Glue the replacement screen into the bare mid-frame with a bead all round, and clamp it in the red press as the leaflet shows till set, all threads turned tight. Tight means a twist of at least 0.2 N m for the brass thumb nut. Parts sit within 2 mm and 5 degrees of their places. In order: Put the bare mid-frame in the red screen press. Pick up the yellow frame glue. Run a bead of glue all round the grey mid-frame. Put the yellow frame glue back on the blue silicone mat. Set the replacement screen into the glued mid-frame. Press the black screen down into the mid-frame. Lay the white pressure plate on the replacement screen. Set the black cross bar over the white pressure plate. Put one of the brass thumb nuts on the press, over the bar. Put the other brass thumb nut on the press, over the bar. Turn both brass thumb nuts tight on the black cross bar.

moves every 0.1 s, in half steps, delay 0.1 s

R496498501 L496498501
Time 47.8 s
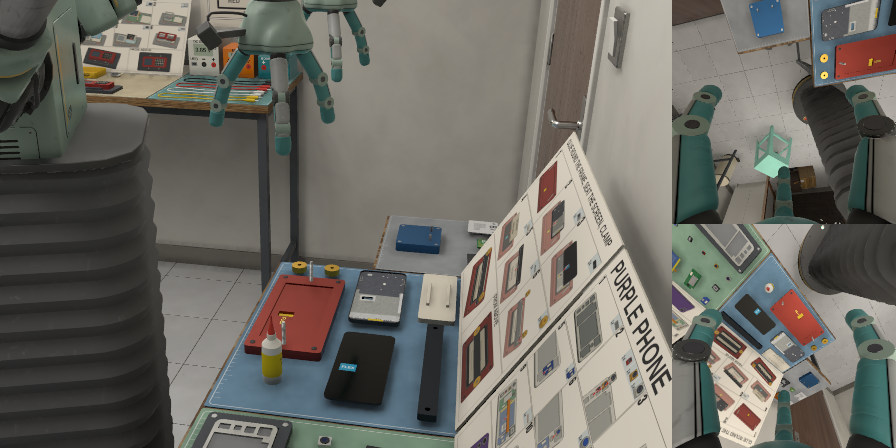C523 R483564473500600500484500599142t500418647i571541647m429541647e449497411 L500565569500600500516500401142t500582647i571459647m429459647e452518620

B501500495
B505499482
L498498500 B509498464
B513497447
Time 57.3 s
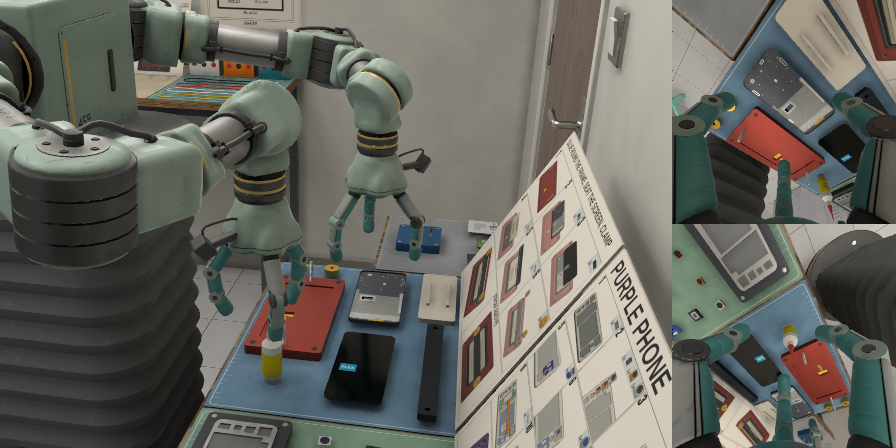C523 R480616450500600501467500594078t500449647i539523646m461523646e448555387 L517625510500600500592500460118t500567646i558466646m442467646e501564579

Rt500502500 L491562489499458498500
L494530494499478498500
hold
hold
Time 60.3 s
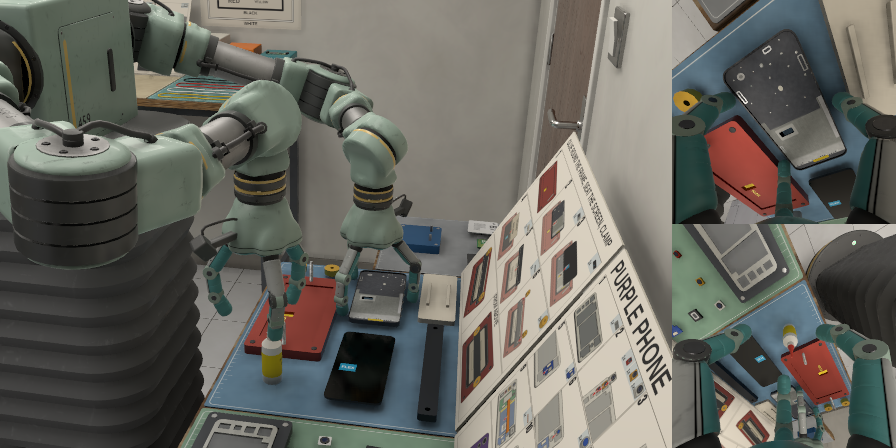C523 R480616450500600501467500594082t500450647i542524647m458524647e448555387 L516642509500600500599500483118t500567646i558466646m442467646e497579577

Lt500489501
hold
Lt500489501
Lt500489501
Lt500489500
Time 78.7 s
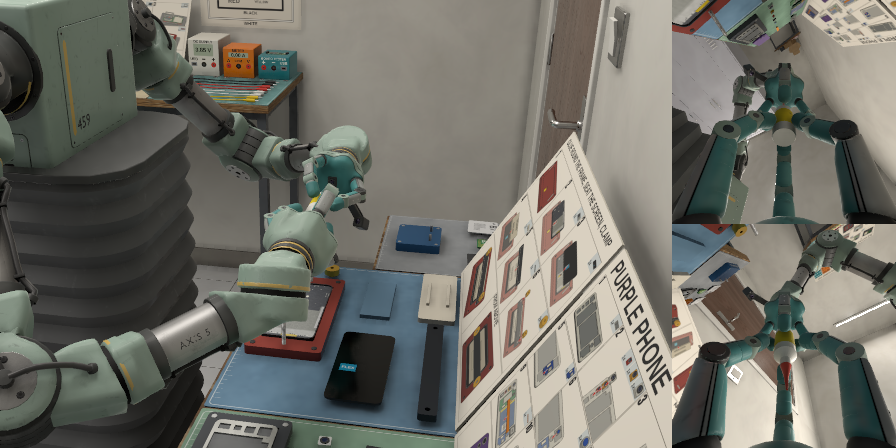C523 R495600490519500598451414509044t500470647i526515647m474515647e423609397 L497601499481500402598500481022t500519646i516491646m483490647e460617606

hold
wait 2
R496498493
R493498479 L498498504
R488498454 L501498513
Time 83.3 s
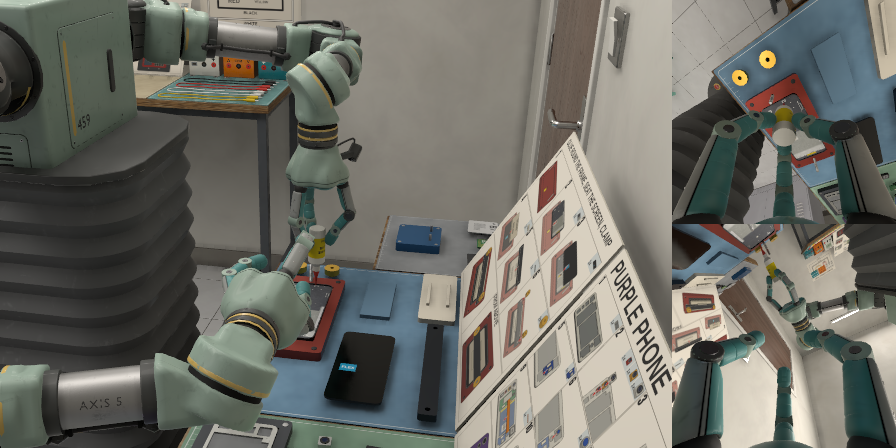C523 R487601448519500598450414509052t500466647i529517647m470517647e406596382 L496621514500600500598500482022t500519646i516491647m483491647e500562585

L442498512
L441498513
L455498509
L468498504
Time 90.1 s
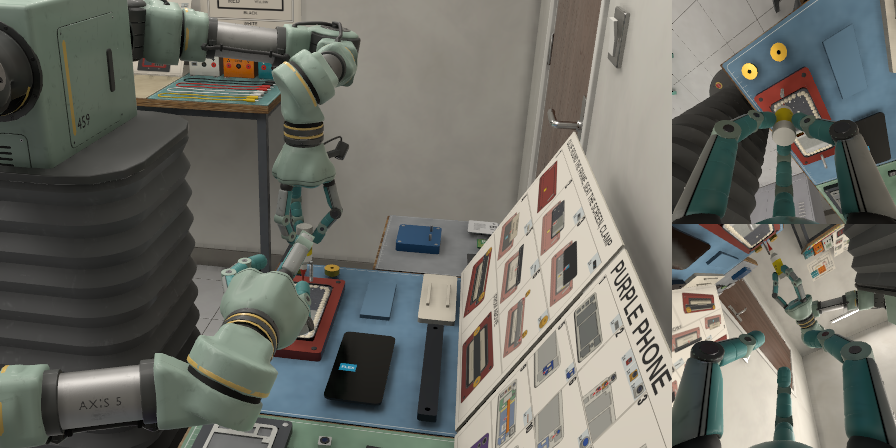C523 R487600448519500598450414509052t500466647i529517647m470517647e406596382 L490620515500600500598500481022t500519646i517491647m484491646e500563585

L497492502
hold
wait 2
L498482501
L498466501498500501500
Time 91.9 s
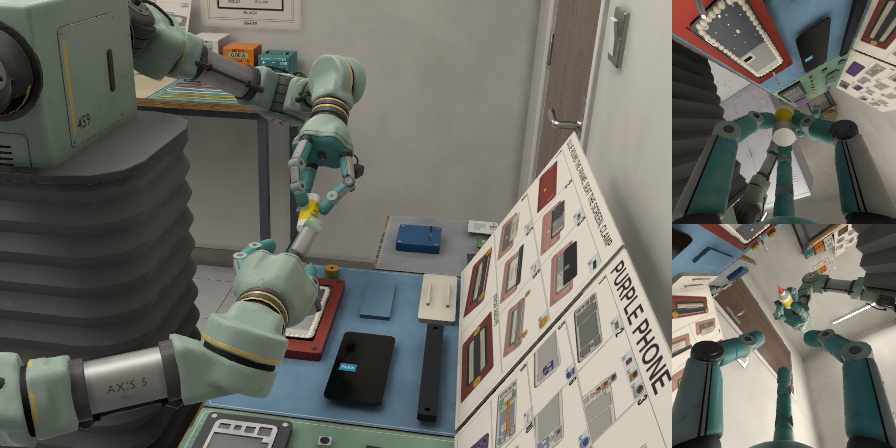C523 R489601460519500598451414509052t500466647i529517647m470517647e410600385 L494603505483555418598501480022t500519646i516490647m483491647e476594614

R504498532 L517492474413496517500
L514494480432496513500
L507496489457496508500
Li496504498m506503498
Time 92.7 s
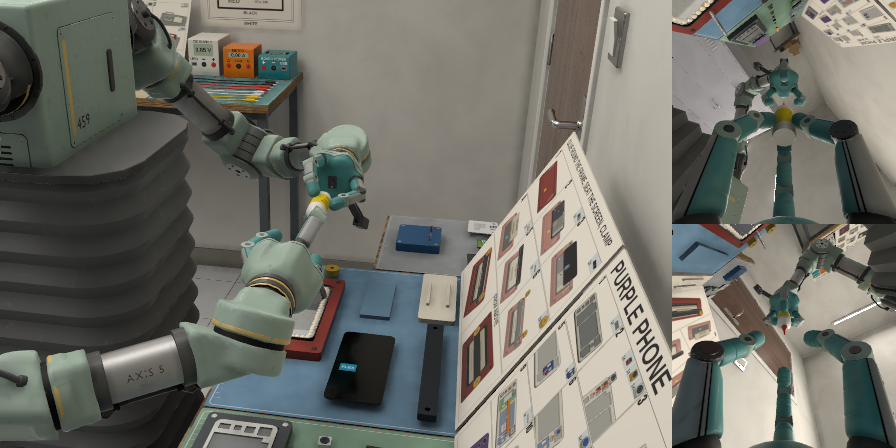C523 R491600467519500598450414509052t500466647i529517647m470517647e412602387 L497601500482500402598500482022t500519646i516491647m483491647e460616607

hold
hold
R497498499 L497496499
L496496498
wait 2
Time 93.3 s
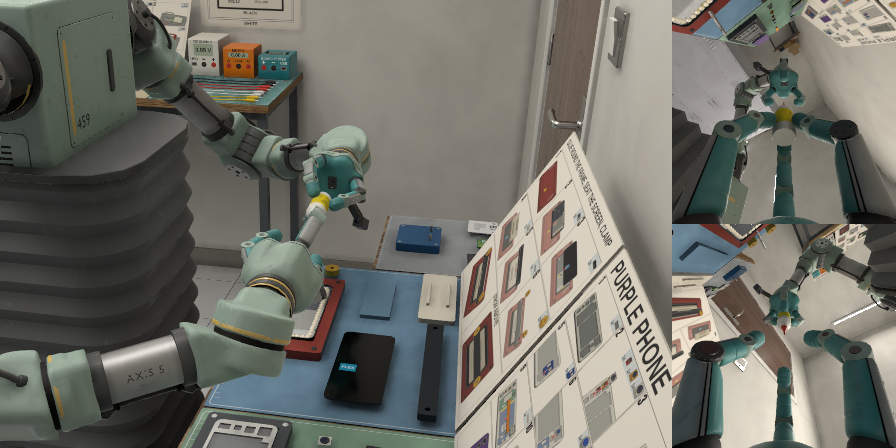C523 R491600466519500598450414509052t500466647i529517647m470517647e412602387 L497601499482500402598500482022t500519646i516491647m483491647e460617606

hold
hold
R501498518
R505496536
R508496560
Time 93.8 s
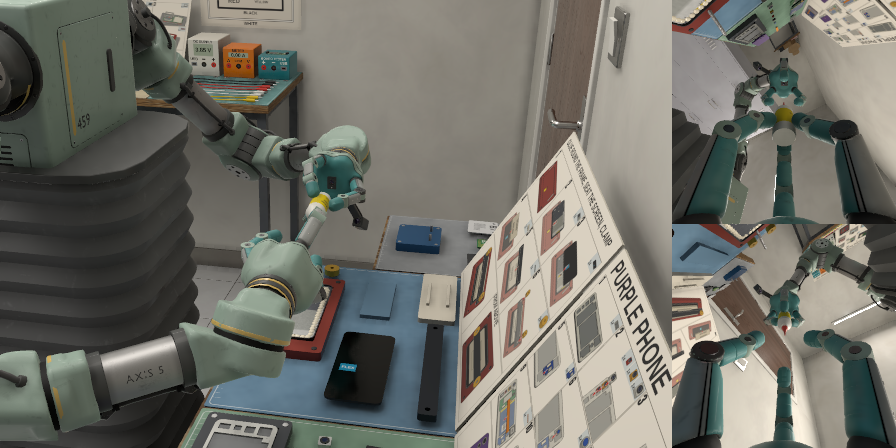C523 R491601466519500598451414509052t500466647i529517647m470517647e412602387 L497601499482500402598500482022t500519646i516491647m483491647e460617606

R512496574
R512498578
R512496578
R510498575e536524535
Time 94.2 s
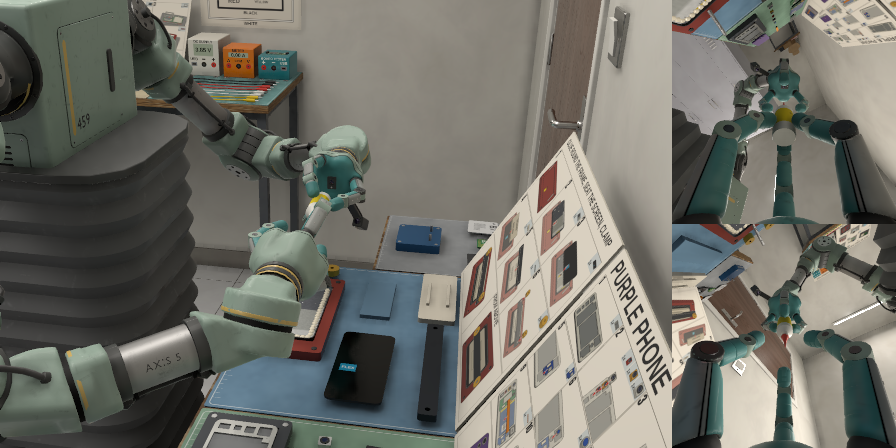C523 R493600476519500598450414509052t500466647i529517647m470517647e416605391 L497601499482500402598500482022t500519646i516491647m483491647e460617606

R509496569e536522535
R507496561
R505498545
R503498530
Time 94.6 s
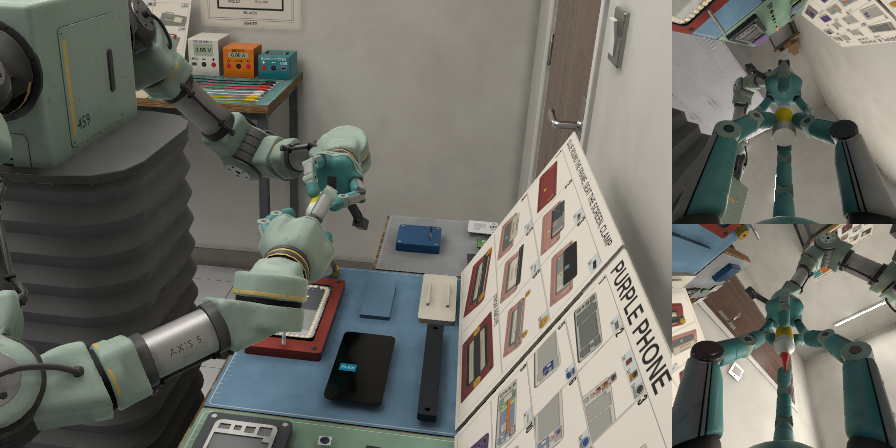C523 R494600486519500598450414509052t500466647i529517647m470517647e421608395 L497601499482500402598500482022t500519646i516491647m483491647e460617606

hold
hold
hold
hold
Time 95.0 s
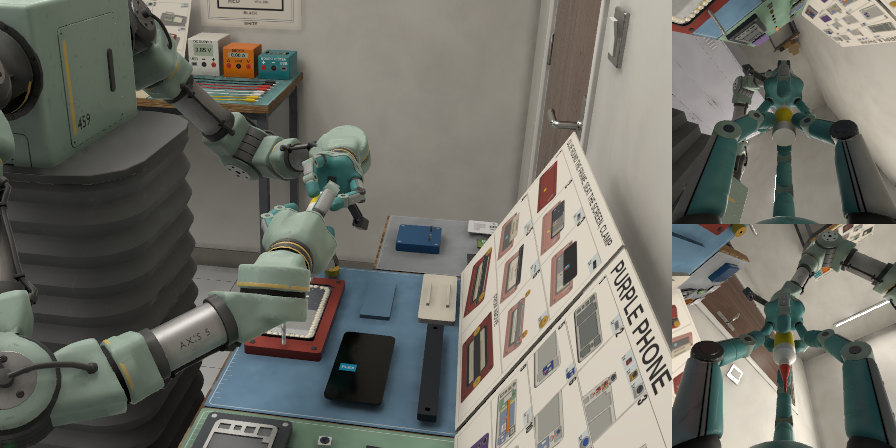C523 R495601490519500598451414509052t500466647i529517647m470517647e423609397 L497601499482500402598500482022t500519646i516491647m483491647e460617606

Rt500504500i496497500m504497500
Rt500512500i489493500m511494500
Rt500512500i489493500m511494500
Rt500512500i488493500m511493500
Rt500502500i497498499m503498499
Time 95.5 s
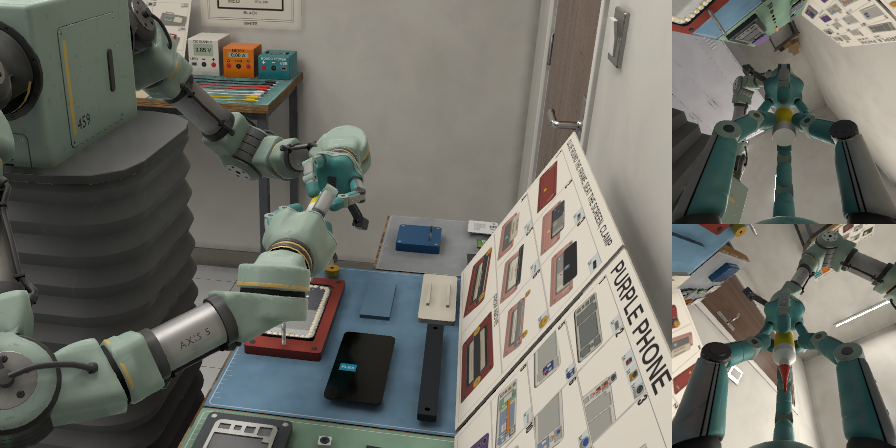C523 R495601490519500598451414509033t500476647i521512647m478513647e423609397 L497601499482500402598500482022t500519646i516491647m483491647e460617606

Rt500505498i493496497m507496497
Rt500505498
Ri494497497
Rm506497498
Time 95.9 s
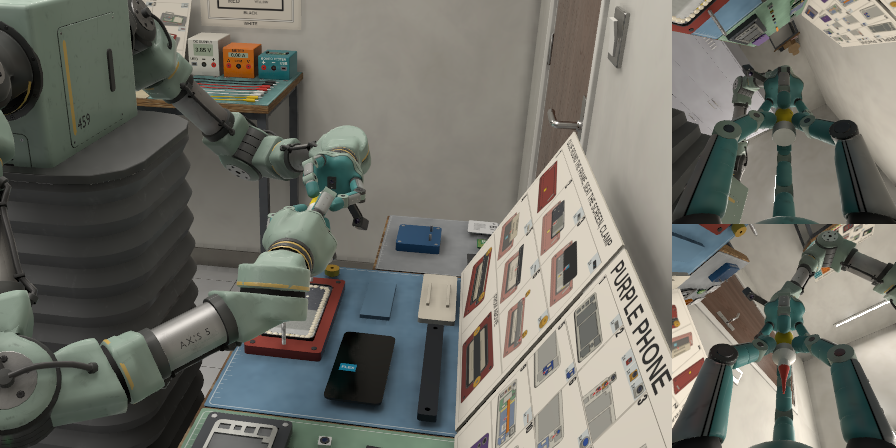C523 R495601490519500598451414509022t500481646i516509646m483510646e423609397 L497601499482500402598500482022t500519646i517491647m483491647e460617606

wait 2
Ri494497498 Lt500497499i497501499m503502499
Lt500501500i499500500m500501500
Lt500502500i501499500m499499500
Lt500503500i503499500m498499500
Lt500503500i504498500m497498500
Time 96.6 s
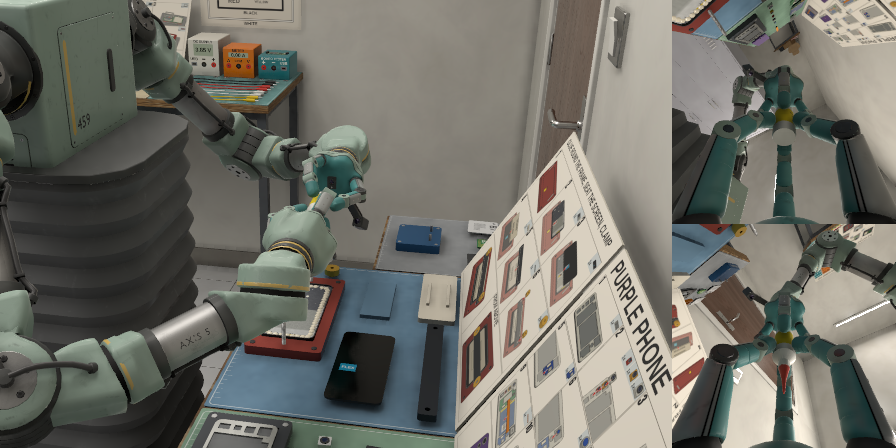C523 R495601490519500598451414509022t500481646i516509647m483510647e423609397 L497601499482500402598500482025t500521647i518490647m482490647e460617606

Lt500507500i507496500m493496500
Lt500510500i509494500m491494500
hold
hold
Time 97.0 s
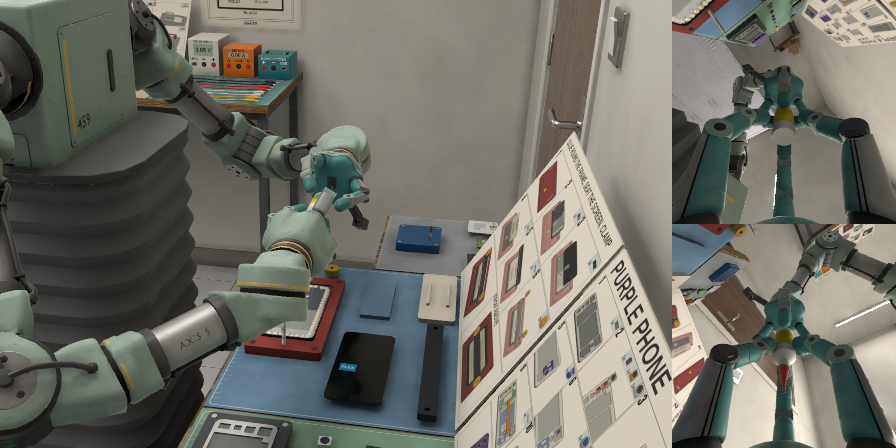C523 R495601490519500598451414509022t500481646i516509647m483510647e423609397 L497601499482500402598500482042t500529647i525486647m475486647e460617606

hold
Lt500501500m499500499
hold
L499498507
L501498518
R497496495 L506498536503500501500
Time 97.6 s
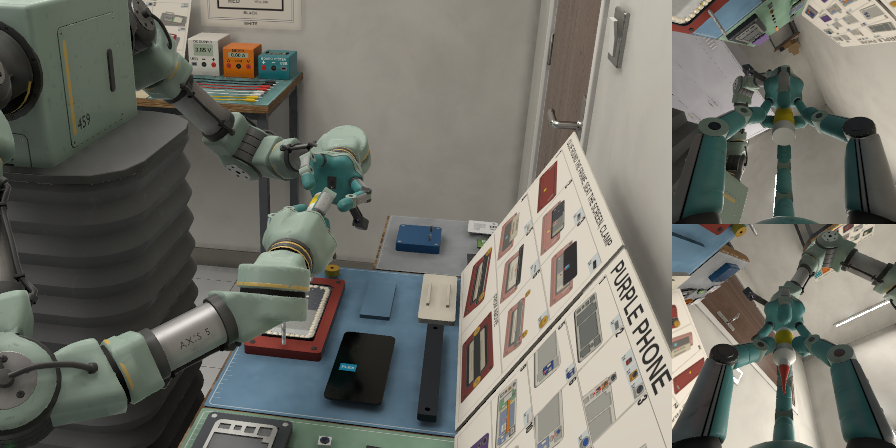C523 R495601490519500598451414509022t500481646i516509647m483510647e423609397 L497601499482500402598500482049t500532647i528484647m472484646e460617606

R496496484 L513500552507500505500
R490498466494500501500 L526502559522500515500
R486502446483500503500 L541508553542498529500e542436538
R479508434463498507500 L558512538563492542500
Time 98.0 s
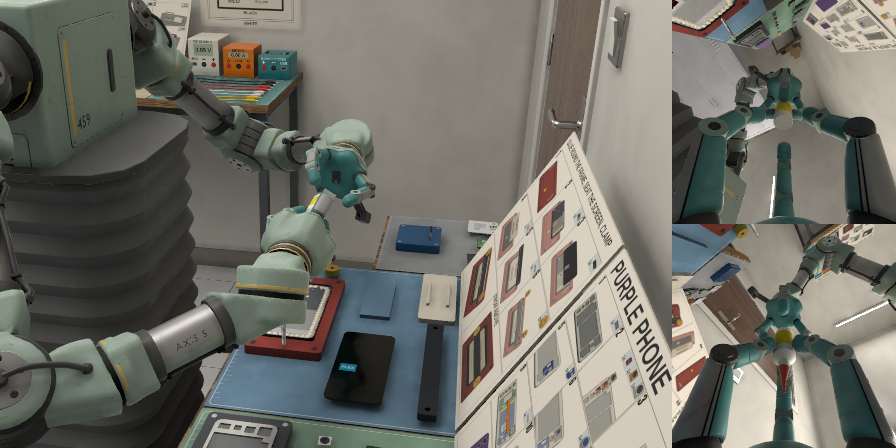C523 R495601487519501598451414510022t500481646i516509647m483510647e422608396 L500601506482504402598505482049t500533647i528484647m472484646e459614611

R474514425440498511500 L568518523578484552500
R469518425419498516500 L577520514588476558500
R468522426407500518500 L582520511593468558500
R468524426400502518500 L584520510593458555500
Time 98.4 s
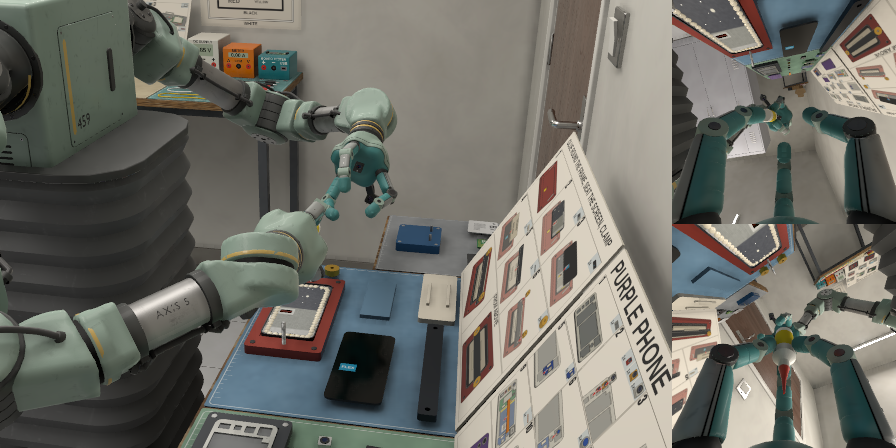C523 R491604477517530594455418534022t500481646i516509647m483510647e421595386 L510605510482536408594535496049t500533647i528484647m472484646e470601614

R469526428395502518500 L584520510594450553500
R469526428395502518500 L583522508593444546500
R471528429393502519500 L582522507593438542500
R472528431393502519500 L582524507590432534500
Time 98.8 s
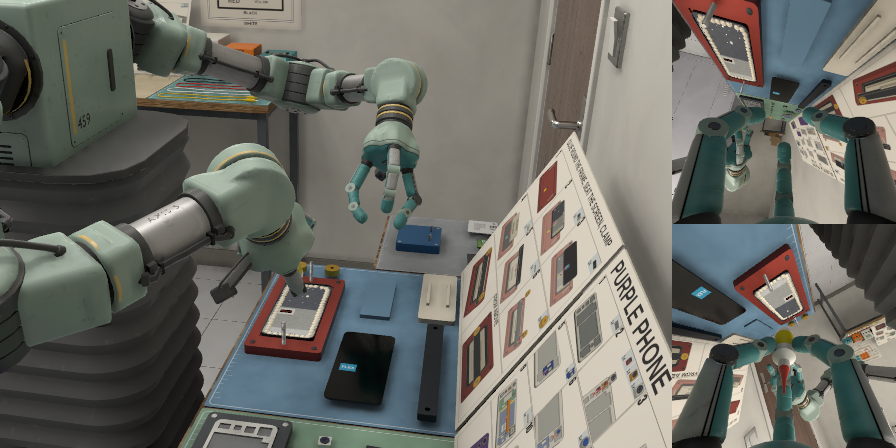C523 R486610466512574566462442572022t500481646i516509647m483510647e427575379 L522610511487571431578551537049t500533647i528484647m472484646e485584608

R473530432395502518500 L581526505590428525500
R475536439403500516500 L579542506586426518500
R477546451418500514500 L575568506581426509500
R482562464440500511500 L566590504573432503500
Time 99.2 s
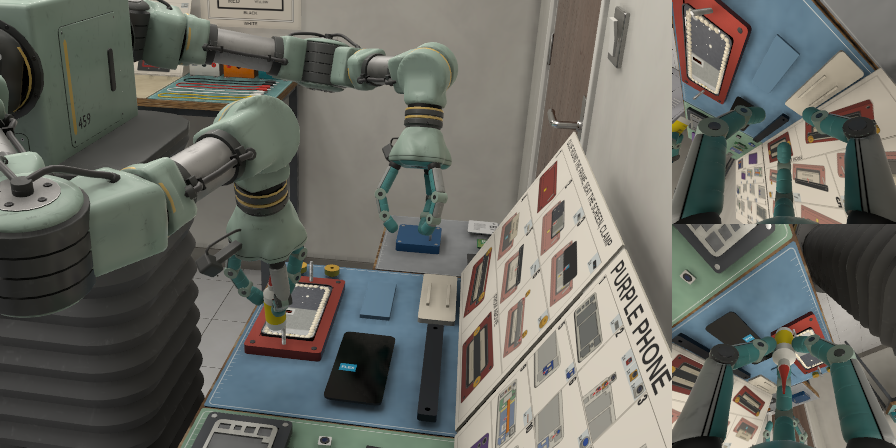C523 R482616454504598521466482592022t500481646i516509647m483510647e439563383 L535616513493594466550533580049t500533647i528484647m472484646e497570593

R487576482 L555604503561440498500
R492578491481500504500 L540594502545454495500
R495570498 L524568502530470497500
R496550500 L513540502517484497500
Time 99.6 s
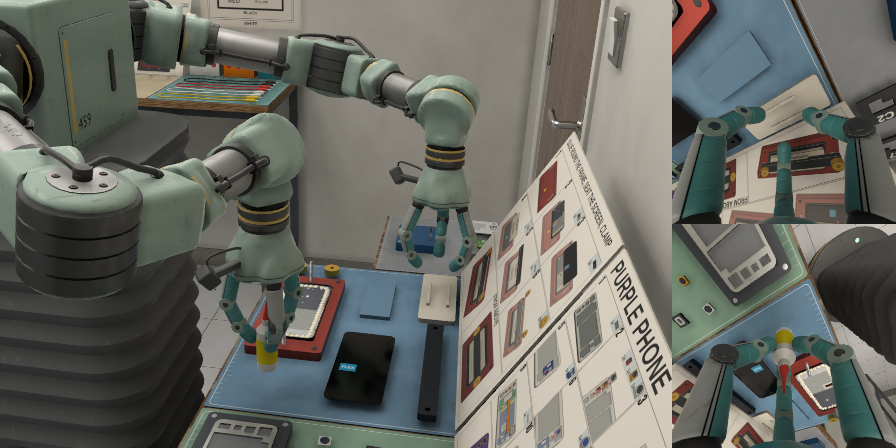C523 R480627450500600501467499594022t500481646i516509647m483510647e447562388 L544631514499600495522505597049t500533647i528484647m472484646e501567575

hold
hold
hold
L497498502
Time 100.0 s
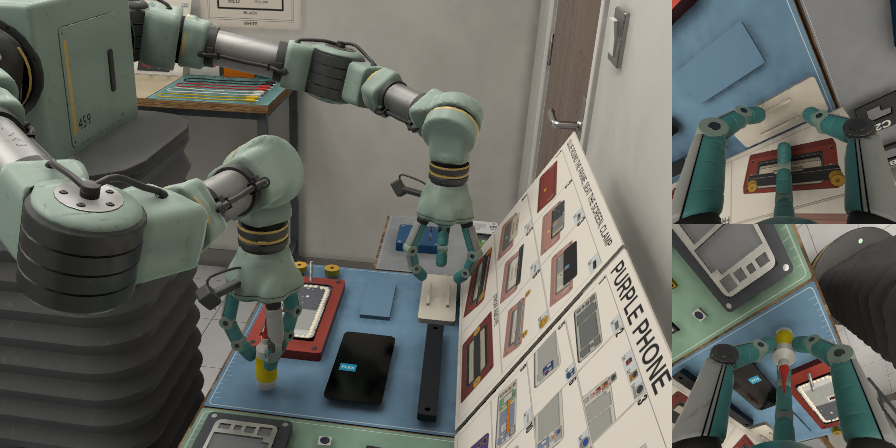C523 R480632450500600500467500594022t500481646i516509647m483510647e447566389 L545634514500600500518500598049t500533647i528484647m472484646e501568570

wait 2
R498500501
R498504501
R498510501
R498512501
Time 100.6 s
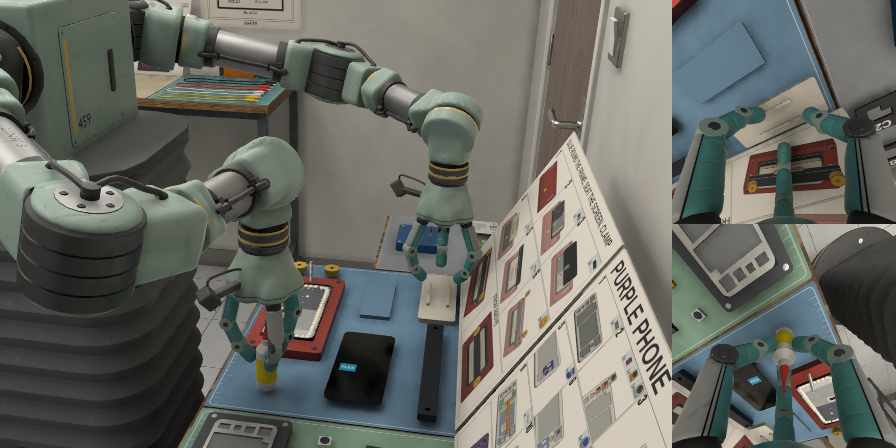C523 R480632450500600500467500594022t500481646i516509647m483510647e447566389 L545635514500600500518500598049t500533647i528484647m472484646e501569570

R499512503
hold
hold
hold
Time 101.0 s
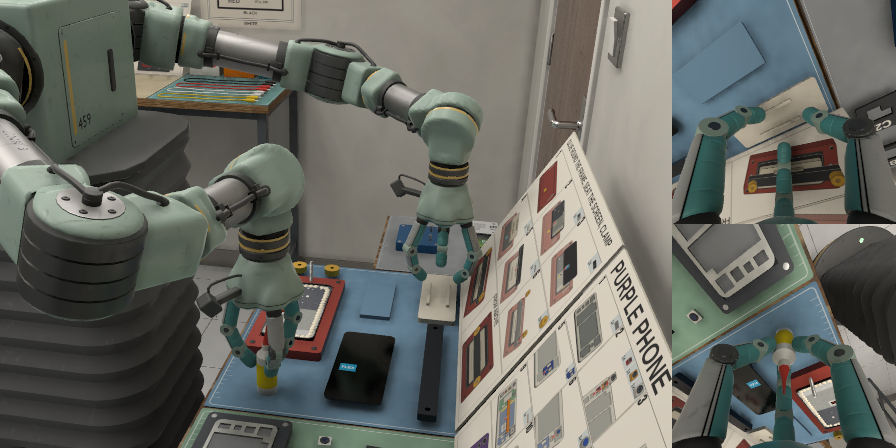C523 R480634450500600500467500594022t500481646i516509647m483510647e447567389 L545634514500600500518500598049t500533647i528484647m472484646e501569570

Rt500503499i496497498m505498498 Lt500497500i497502499m503501500
Rt500501499i499499499m502499499 Lt500497499i495503498m503502499
Rt500499500i501501500m499500500 Lt500498500i498501500m502501500
Rt500498500i502501500m498501500 Lt500498499i497502499m502501499
Rt500497500i502502500m497502500 Lt500496499i496503499m504502499
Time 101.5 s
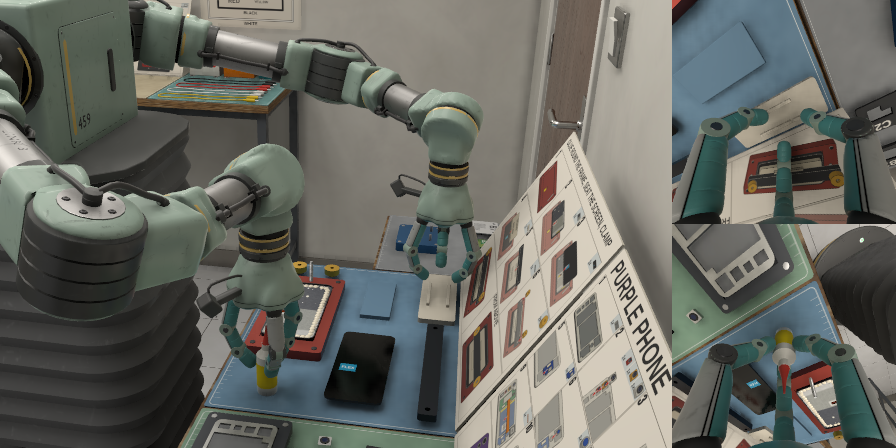C523 R480634450500600500467500594024t500480646i518510647m483510647e447567389 L545635514500600500518500598043t500530646i525485646m474485646e501569570

Rt500496500i503502500m496502500 Lt500499500i499501500m501500500
Rt500489500i510506500m490506500 Lt500497499i496502499m504502499
Rt500489500i510506500m490506500 Lt500502501i503498501m498499501
hold
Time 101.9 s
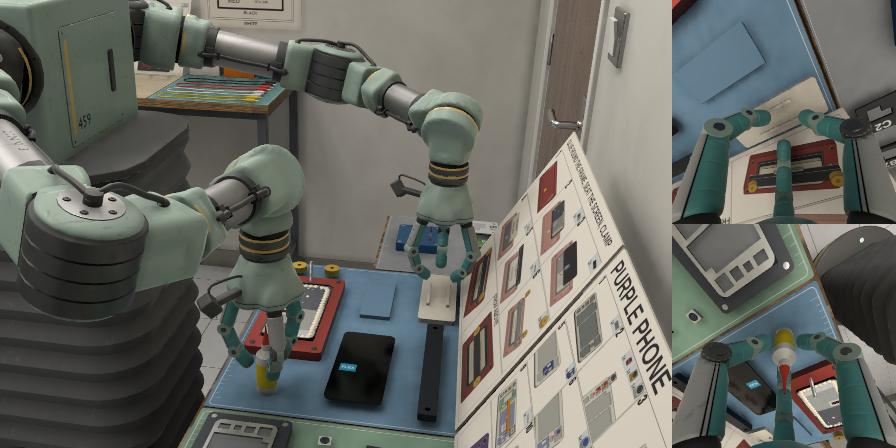C523 R480634450500600500467500594040t500472647i524514647m476514647e447567389 L545635514500600500518500598037t500527645i522487645m477487645e501569570

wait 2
Rt500499500
R497494502
R497480502
R497458502
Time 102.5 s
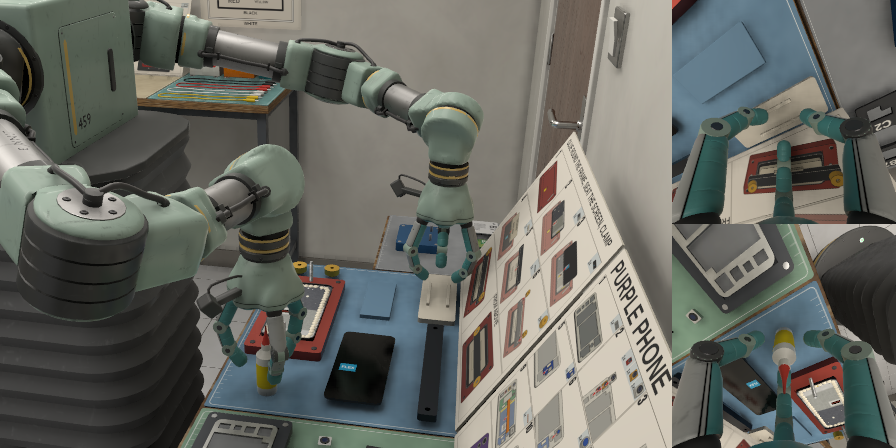C523 R480634450500600500467500594052t500466646i529517647m471517647e447567389 L545634514500600500518500598042t500529646i525485646m475485646e501569570

R498424501
R498398501
R498394501
R497410502
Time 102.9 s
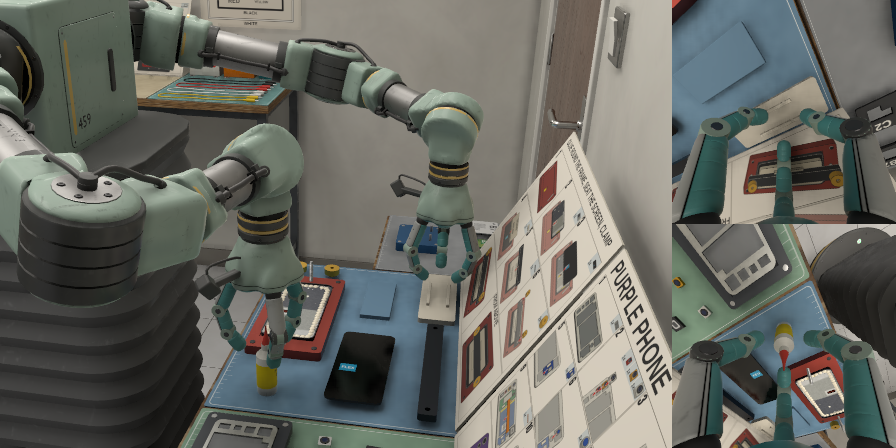C523 R480626450500600500467500594052t500466646i529517647m471517647e447563388 L545635514500600500518500598042t500529646i525485646m475485646e501569570

R497440502
hold
R498484501
hold
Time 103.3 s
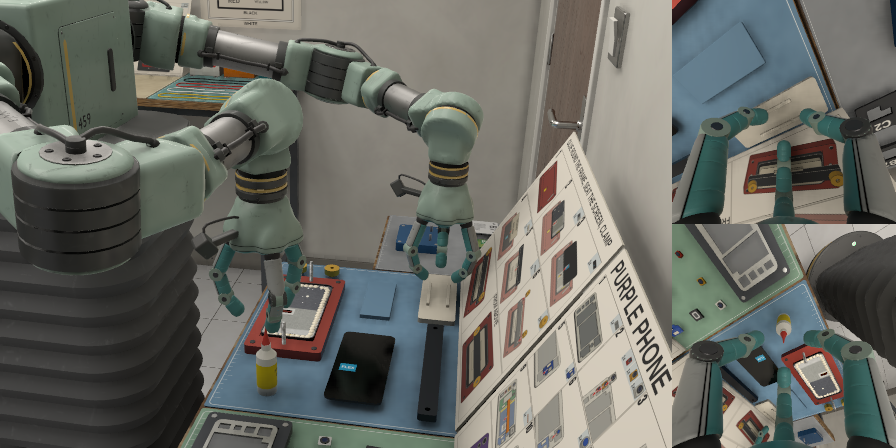C523 R480615450500600500467500594052t500466646i529517647m471517647e448556388 L545634514500600500518500598042t500529646i525485646m475485646e501569570

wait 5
L498496504
hold
hold
hold
hold
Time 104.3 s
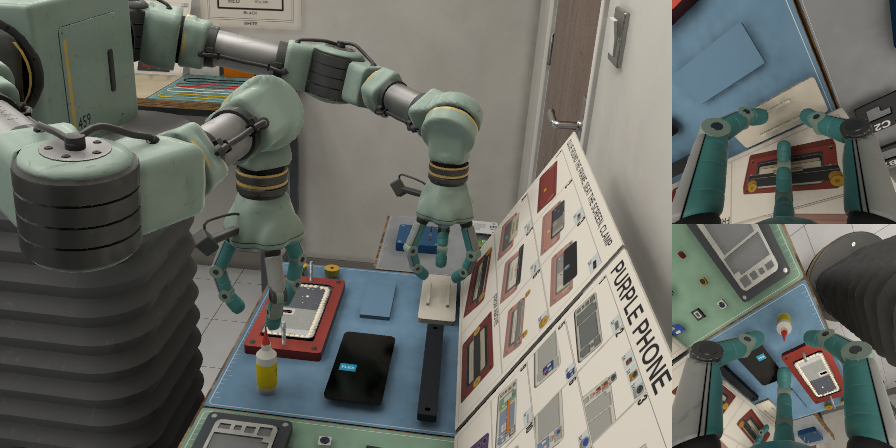C523 R480615450500600500467500594052t500466646i529517647m471517647e448556388 L545634514500600500518500598042t500529646i525485646m475485646e501568570

R511494507500486500500t500491500i507504500m493504500
R526490513500470500500t500483500i515509500m485508500
R550488524500442500500t500477500i521512500m479512500
R572488533500416500500t500479500i519511500m481511500
R589490539499396498500
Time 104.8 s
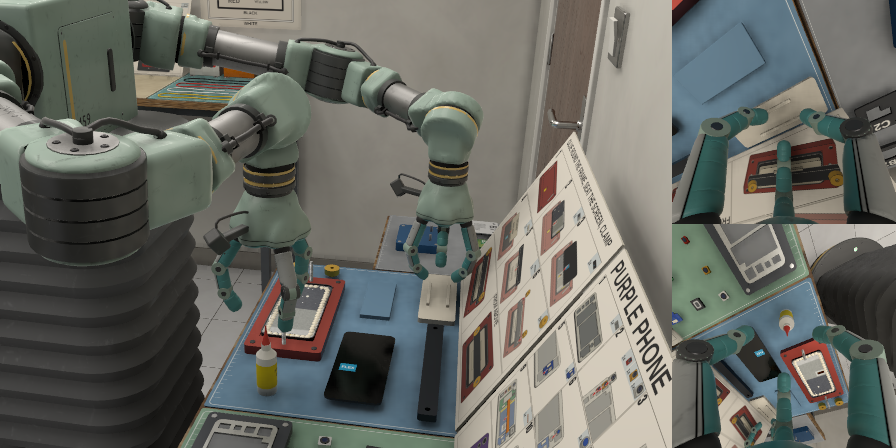C523 R483614451500600500457500590083t500450647i542524647m458524647e450555389 L545634514500600500518500598042t500529646i525485646m475485646e501568570

R598498543499388498500
R593520539499394498500
R581550534500406500500
R563586526500426500500
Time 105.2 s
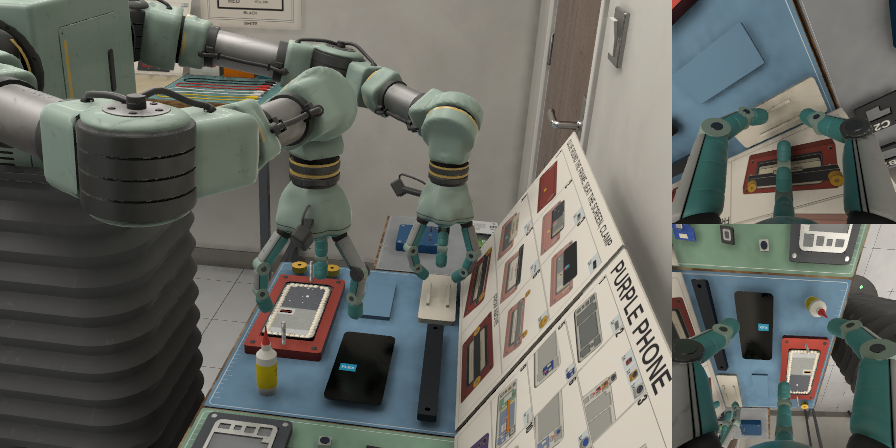C523 R497614457500600500417500556109t500437647i554531647m446531647e459550398 L545634515500600500518500598042t500529646i525485646m475485646e501568570

R546612520502444499500
R528612514501462497500 L498498501
R517594509501476497500
R507560505501486497500
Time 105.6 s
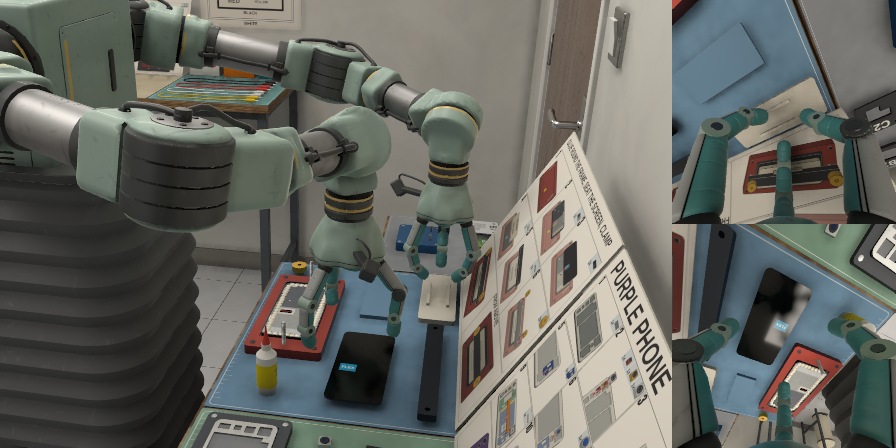C523 R506628460499600500403499524110t500437647i554531647m446531647e464556405 L545634515500600500518500598042t500529646i525485646m475485646e501568570

hold
hold
hold
hold
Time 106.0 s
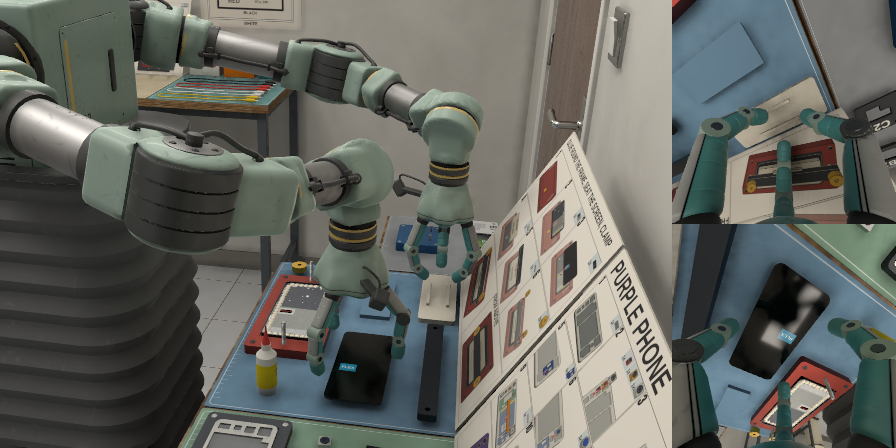C523 R507636461500600500402500518110t500437647i554531647m446531647e465561406 L545634515500600500518500598042t500529646i525485646m475485646e501568570

R498498501
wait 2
R501506502498502501500
R502514503498504501500
R502526503
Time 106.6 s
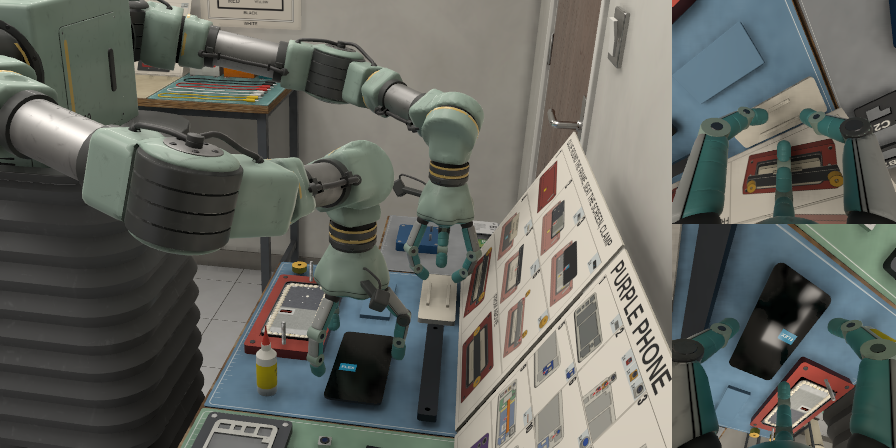C523 R507636461500600500402500519110t500437647i554531647m446531647e465561406 L545634515500600500518500598042t500529646i525485646m475485646e501568570

R502530503
R501530502
R501524502
R498516501
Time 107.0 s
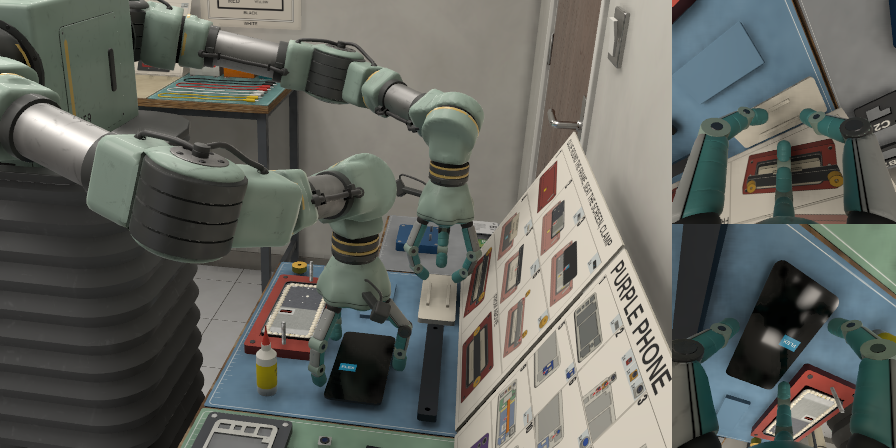C523 R508641461499600500402499520110t500437647i554531647m446531647e466564408 L545635515500600500518500598042t500529646i525485646m475485646e501568570

hold
hold
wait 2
Rt500511501
hold
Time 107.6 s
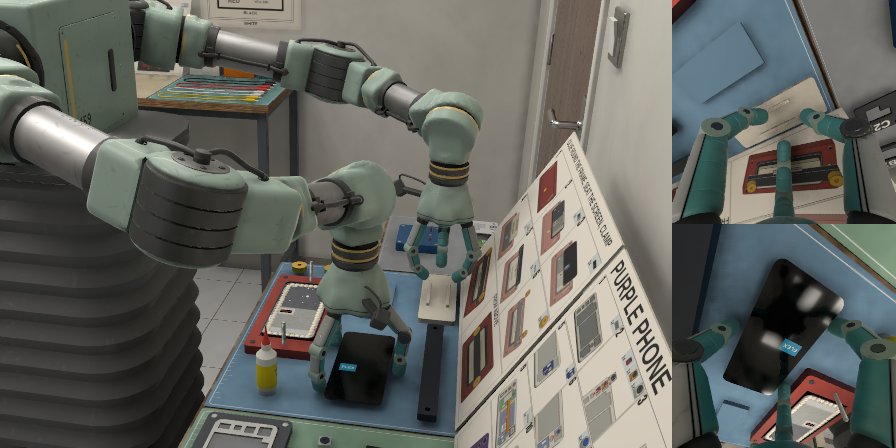C523 R508643461500600500402500520110t500437647i554531647m446531647e465565408 L545634515500600500518500598042t500529646i525485646m475485646e501568570

Rt500511501
Rt500510500
Rt500510500
Rt500510500
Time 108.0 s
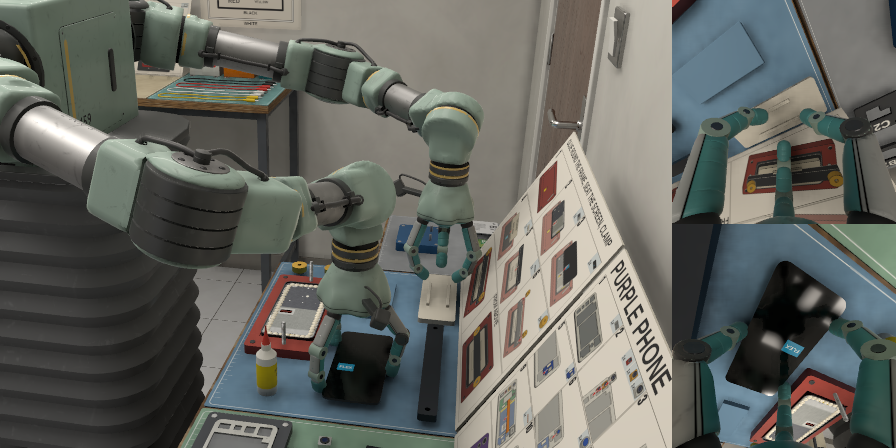C523 R508643461500600500402500520103t500448648i554532647m446532647e465565408 L545635515500600500518500598042t500529646i525485646m475485646e501568570

Rt500510500
Rt500510500
Rt500510499
Rt500511499
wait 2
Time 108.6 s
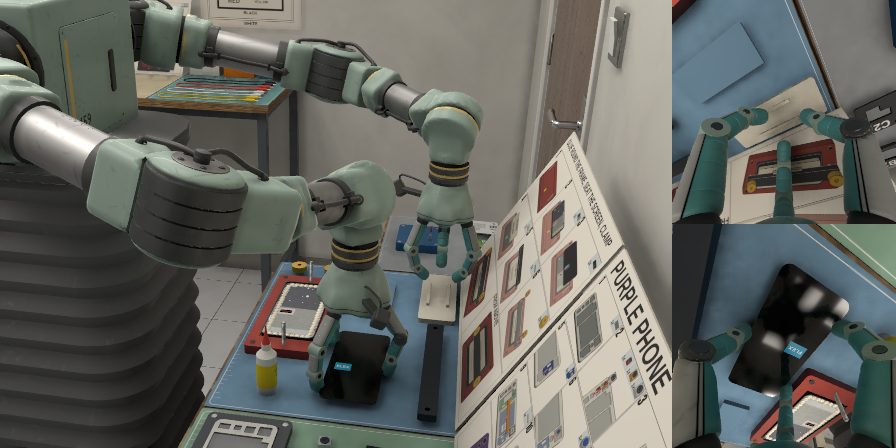C523 R508643461500600500402500520103t500452648i555535647m445535646e465565408 L545635515500600500518500598042t500529646i525485646m475485646e501568570

R498490501
R498480501
R498458501
R496436505
R488424519
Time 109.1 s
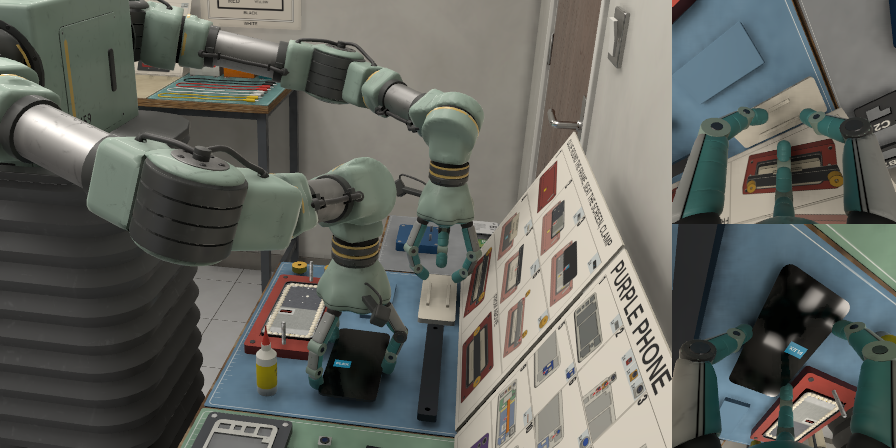C523 R508641461500600500402500520103t500452649i555536647m445536646e466564408 L545635515500600500518500598042t500529646i525485646m475485646e501568570

R474424540
R455442571
R440464601500498500500
R428482621
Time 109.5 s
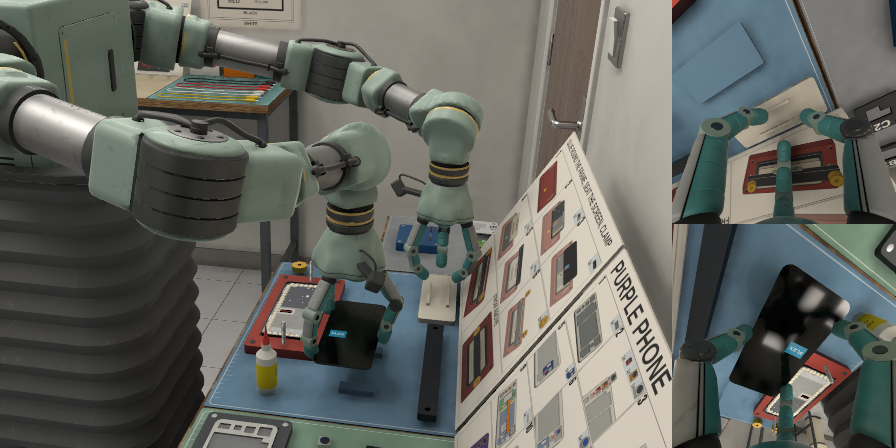C523 R505630465500600500402500520103t500452649i555536647m445536646e467558408 L545634515500600500518500598042t500529646i525485646m475485646e501568570

R423492628
R426500625500498500500
R430510613
R447526585
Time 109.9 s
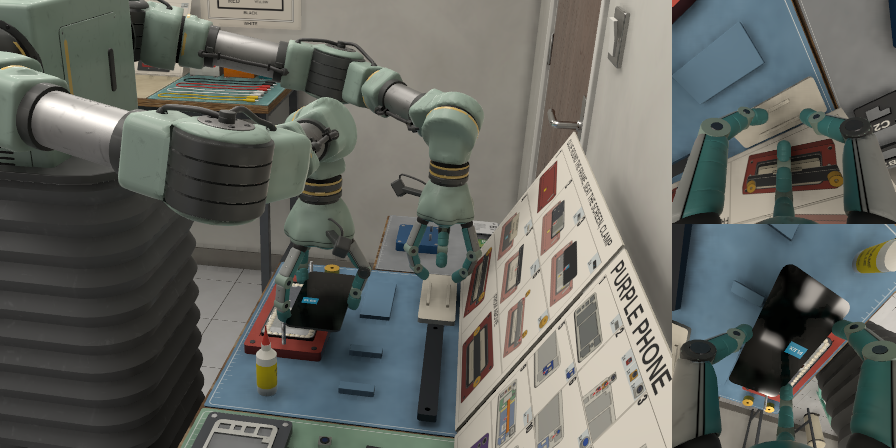C523 R495629483500600500402500519103t500452649i555536647m445536646e472559418 L545635515500600500518500598042t500529646i525485646m475485646e501568570

R463540556
R479544528
R489540513
hold
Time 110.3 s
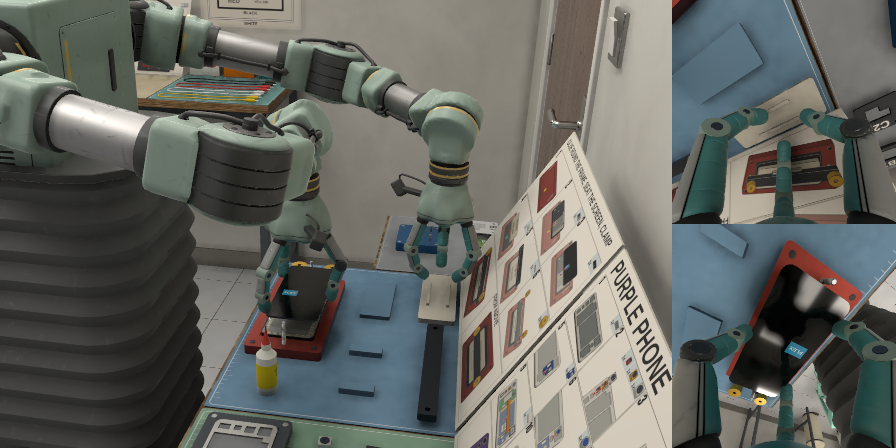C523 R489634494500600499402500519103t500452649i555536647m445536646e476564427 L545635515500600500518500598042t500529646i525485646m475485646e501568570

hold
hold
R497500499
hold
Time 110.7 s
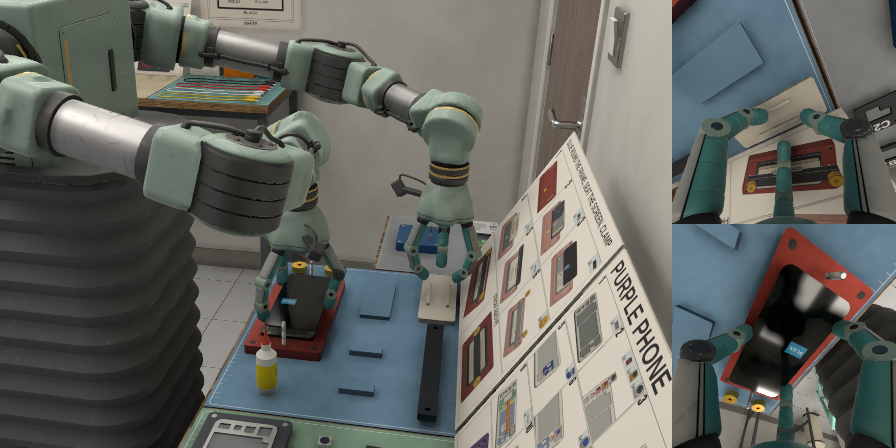C523 R488637495500600500402500519103t500452649i555536647m445536646e475566427 L545635515500600500518500598042t500529646i525485646m475485646e501568570

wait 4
R494502506
R493506511
R491512512502500499500
R493514508
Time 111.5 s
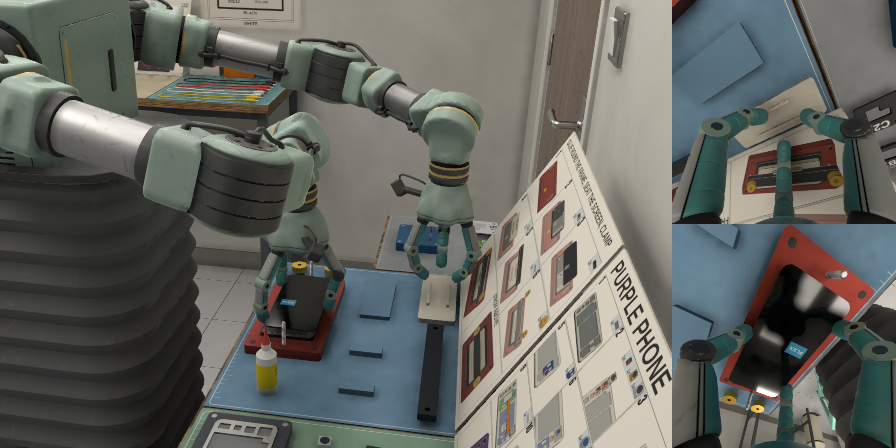C523 R488637495500600500402500519103t500452649i555536647m445536646e476567428 L545635515500600500518500598042t500529646i525485646m475485646e501568570

hold
hold
R496504500i499497500
hold
hold
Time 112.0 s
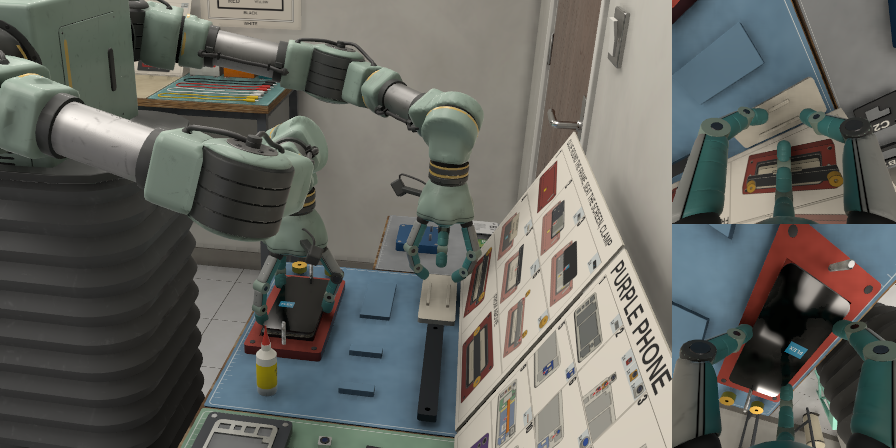C523 R488639496500600500402500519103t500452649i555536646m445536646e476568428 L545634515500600500518500598042t500529646i525485646m475485646e501568570

R496504500500500500500t500505500i499498501m500498501
Rt500499500i500500501m500500501
Rt500499500i501501500m499501500
Rt500498500i503502500m497502500
Rt500497500i504502500m495502500
Rt500486500i508504500m491503500
